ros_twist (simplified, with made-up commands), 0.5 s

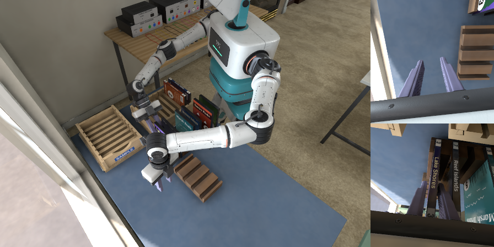R 488 192 885, -25 64 -73, -93 -37 -1, 25. L 538 440 928, 0 0 -100, -85 -52 0, 38. Base. Camera 565 794 1693, -20 -61 -77, -95 32 -1

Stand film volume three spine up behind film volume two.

right_twist: {linear: {x: 0.001, y: 0.000, z: 0.000}, angular: {x: 0.00, y: 0.00, z: 0.00}}
right_gripper: {position: 0.010}
left_twist: {linear: {x: 0.000, y: 0.000, z: 0.000}, angular: {x: 0.00, y: 0.00, z: 0.00}}
left_gripper: {position: 0.038}
cmd_vel: {linear: {x: 0.000, y: 0.000}, angular: {z: 0.000}}
